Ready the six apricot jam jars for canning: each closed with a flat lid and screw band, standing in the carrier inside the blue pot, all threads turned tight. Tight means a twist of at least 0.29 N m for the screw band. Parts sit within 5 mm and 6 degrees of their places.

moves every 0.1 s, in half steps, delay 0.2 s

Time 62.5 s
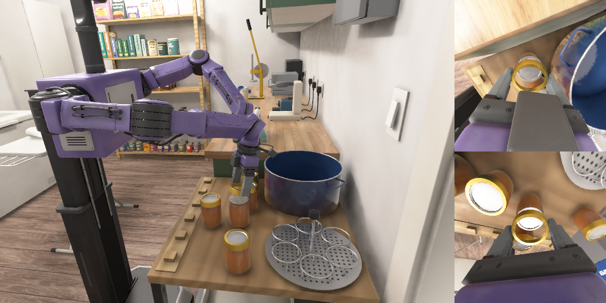C521 R507608449480598493534500406071e456532400 L522608516513598516577500436072e471509563

R498538498 L498542500
R500534498500498498500 L500534502
R494522499 L503522503498500500500
R489510498501500494500 L506510507495500503500e499516515
R489506496505500487500 L506504509488500509500e496522529
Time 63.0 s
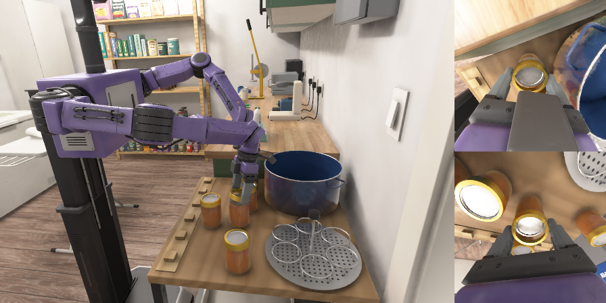C521 R507615449481598493535500406071e456535401 L522615516513598516577501436072e473512562

R493508495509500477500 L504506507481500514500
R498514498510500473500e478508447 L503512503477500517500
R500516500509500476500 L500518500479500517500
R500514500507500484500 L500514500486500511500
hold
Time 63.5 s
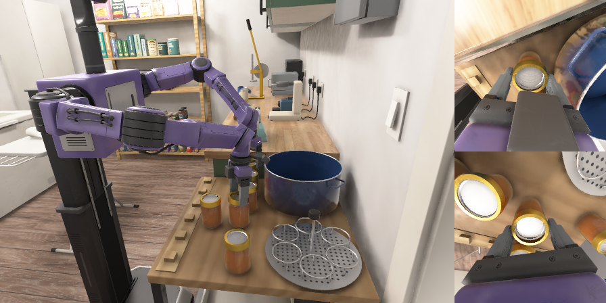C521 R505617448497600498535500406072e452536391 L522617517502600502577500436072e472519568

R500506502502500498504
L502504500500500500504
hold
hold
hold
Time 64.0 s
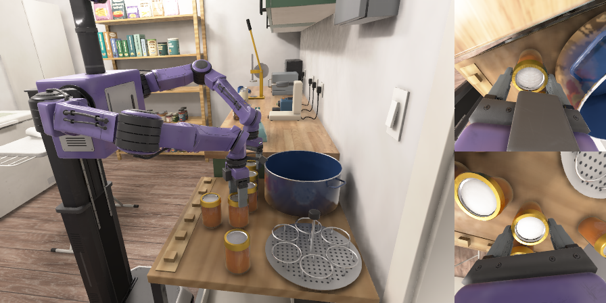C521 R505617448501600500535500406071e452536390 L522618517500600500577500436071e472520568

R500506502500548500500 L500506500500546500500
R500508502500594500500e504490507 L500508500500592500500e497520513
R500508502500624500500e506484509 L500508500500624500500e498528517
R500508502500630502500e506482511 L500508502500630500500e498532517
R500508502500632502500e507480513 L500508502500632502500e497528513
R500508502500632502500e506480511 L500508502500632502500e498530511
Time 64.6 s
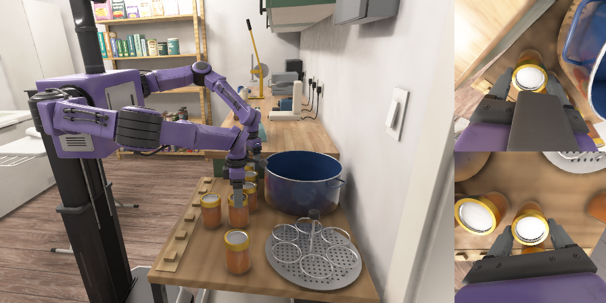C521 R505618448501600500480500402071e452532391 L522618517500600500531500405071e471524571

R500508502500632500500e507480513 L502508502500632502500e496528511
R500508502500632500500e507478515 L502508502500632500500e498526511
R500508502500632502500e505476515 L502508502500632500500e495524507
R500508502500632502500e506476517 L502508500500632500500e497524505
R500508502500632502500e506476517 L502508502500632500500e497522507
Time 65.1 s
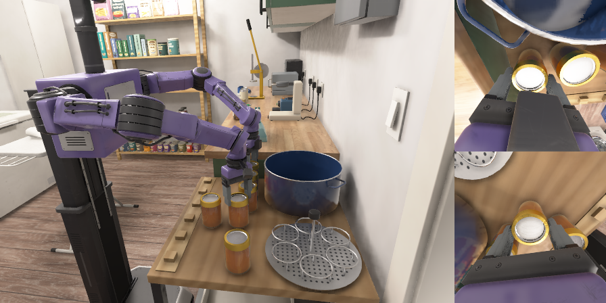C521 R505618448501600500405500468071e454527394 L522618517500600500434500425071e471529573

R500508502500632502500e506476519 L502510500500632500500e495522507
R500508502500632502500e507476521 L502510500500632500500e497522505
R500508502500632502500e505474523 L502510500500632500500e497522503
R500508502500632502500e505474523 L502508500500632500500e497520505
R500508502500632502500e504474526 L502508500500632500500e493520506
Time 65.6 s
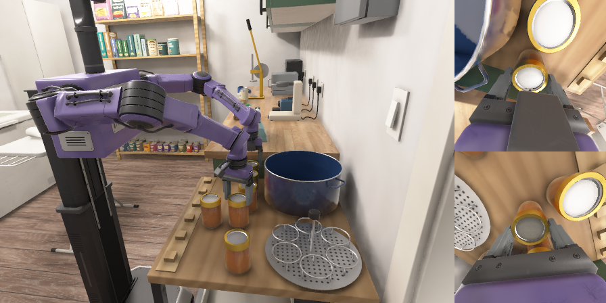C521 R505618448500600500432500574071e455520398 L522618517500600500404500530071e470533575

R500508502500632502500e504474530 L502510500500632500500e495520503
R500508502500632502500e505472532 L500510500500632500500e497520505
R500508502500632502500e503472534 L500510500500632500500e497520503
R500508502500632502500e504472536 L500510500500632500500e497520505
R500508502500632500500e502474538 L500510500500632500500e497518503
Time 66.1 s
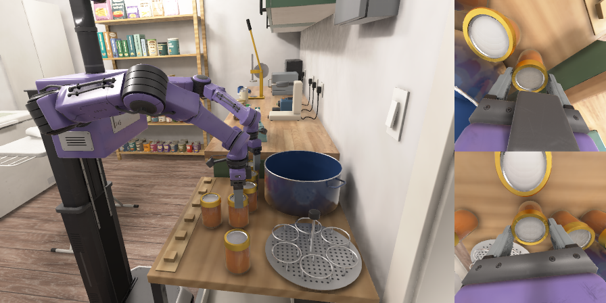C521 R505618448500600500519500598071e455513404 L522619517500600500468500595071e469537576

R500508502500632500500e501474541 L500510500500632500500e497518503
R500508502500630500500e502476545 L500510500500632500500e496518501
R500508502500624500500e500478545 L500510500500624500500e496518501
R502508502500586500500e501486534 L500508498500586500500
hold
